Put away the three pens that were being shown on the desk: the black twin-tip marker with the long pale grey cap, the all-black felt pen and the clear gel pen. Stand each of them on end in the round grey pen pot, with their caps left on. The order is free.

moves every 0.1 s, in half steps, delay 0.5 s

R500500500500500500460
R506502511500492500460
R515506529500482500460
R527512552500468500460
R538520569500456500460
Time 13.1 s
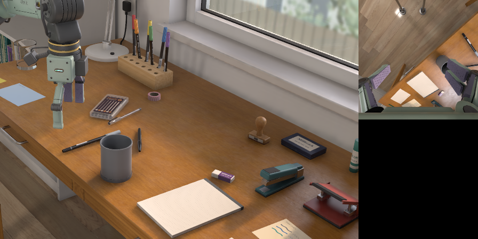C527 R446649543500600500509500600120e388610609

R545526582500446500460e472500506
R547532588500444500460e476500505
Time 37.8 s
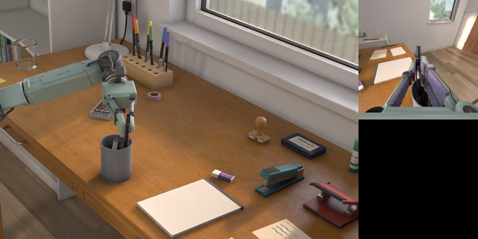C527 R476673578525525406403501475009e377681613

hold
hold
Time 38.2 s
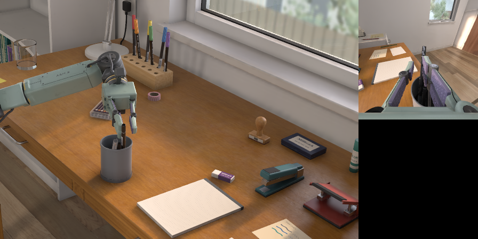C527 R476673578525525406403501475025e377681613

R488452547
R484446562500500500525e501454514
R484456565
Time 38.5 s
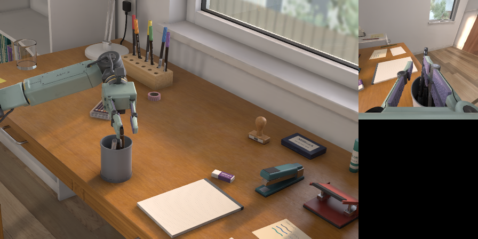C527 R476673578525525406403501475026e377681613

R486472558
R490486540
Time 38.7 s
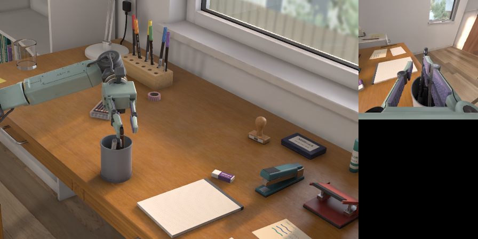C527 R475669580525525406403501475025e377679614

R494494525
R498498511
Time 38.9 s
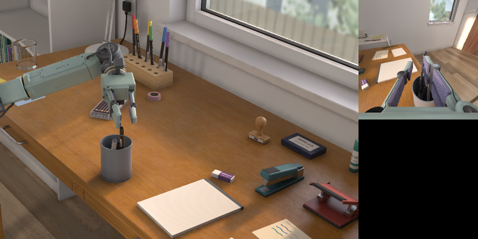C527 R474665585525525406403501475025e377674615

hold
R500500500
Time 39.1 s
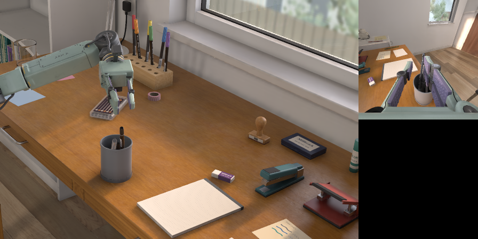C527 R472660594525525406403501475037e377671616

hold
hold
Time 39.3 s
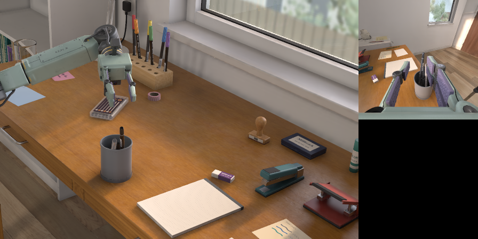C527 R471659596525525406403501475049e378670616

hold
hold
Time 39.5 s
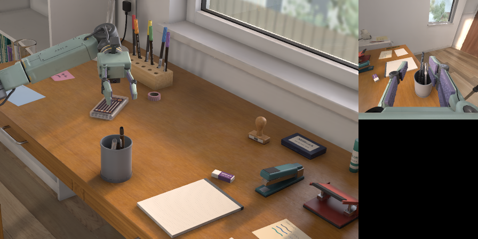C527 R471659597525525406403501475050e378669617

hold
hold
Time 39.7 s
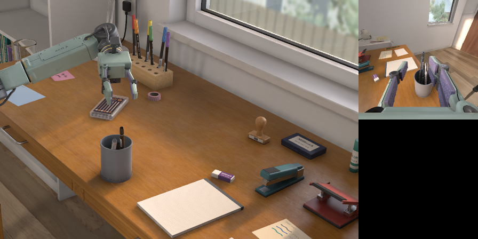C527 R471659597525525406403501475050e378669617

hold
hold
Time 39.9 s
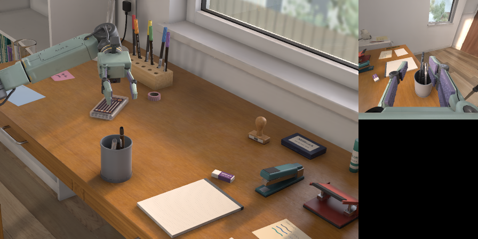C527 R471659597525525406403501475050e378669617

hold
hold
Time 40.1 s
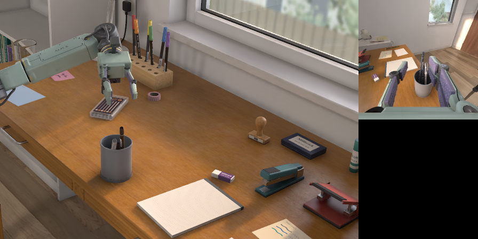C527 R471659597525525406403501475050e378669617

hold
hold
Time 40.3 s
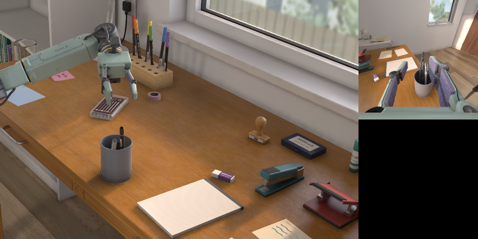C527 R471659597525525406403501475050e378669617

done
